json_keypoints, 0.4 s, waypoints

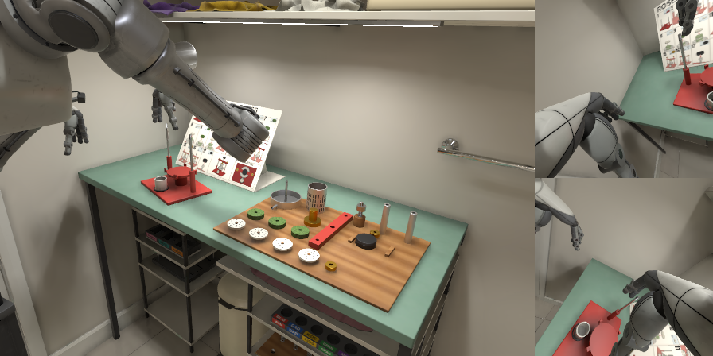R 547 42 1092, 0 0 -100, 45 90 0, 104, tips 9 -10 133, 26 112 135, 7 113 135, -11 43 71. L 371 239 1031, 0 0 -100, -82 -57 0, 104, tips 9 10 133, 25 -112 135, 6 -113 135, -11 -113 131. Base. Camera -315 -719 1370, 84 38 -38, 43 -90 3
{"right": {"points": [546.2, 42.5, 1211.6, 519.1, -12.9, 1091.5, 574.2, 97.8, 1091.6], "thumb": [8.8, -10.0, 133.0], "index": [25.5, 112.0, 135.0], "middle": [7.0, 112.8, 135.4], "ring": [-10.9, 43.2, 71.2]}, "left": {"points": [371.0, 239.1, 1151.1, 320.0, 203.1, 1031.4, 421.3, 274.1, 1030.8], "thumb": [8.8, 10.0, 133.1], "index": [24.9, -112.4, 134.9], "middle": [6.5, -112.6, 135.3], "ring": [-11.3, -113.2, 131.3]}, "base": [0.0, 0.0, 0.000]}

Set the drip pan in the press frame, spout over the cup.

{"right": {"points": [585.9, -102.2, 1192.7, 572.8, -162.0, 1072.4, 598.3, -40.9, 1073.0], "thumb": [8.8, -9.2, 133.1], "index": [25.5, 112.6, 134.8], "middle": [6.9, 112.2, 135.4], "ring": [-10.9, 43.2, 71.4]}, "left": {"points": [370.7, 237.2, 1151.7, 319.7, 201.3, 1031.9, 421.0, 272.4, 1031.5]}, "base": [0.0, 0.2, 0.000]}
